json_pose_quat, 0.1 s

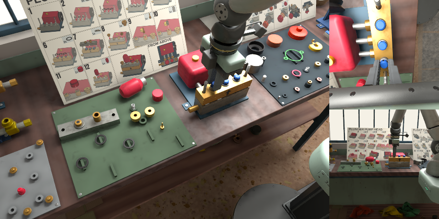R 250 -356 102, 0 0 -100, 0 100 0, 16. Camera 587 5 621, -28 -53 -80, -89 45 1
{"arm": {"position": [0.250, -0.356, 0.102], "rotation": [0.002, 0.001, 1.000, -0.001], "gripper": 0.016}}

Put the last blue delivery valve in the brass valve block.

{"arm": {"position": [0.250, -0.356, 0.096], "rotation": [0.001, 0.000, 1.000, -0.002], "gripper": 0.013}}
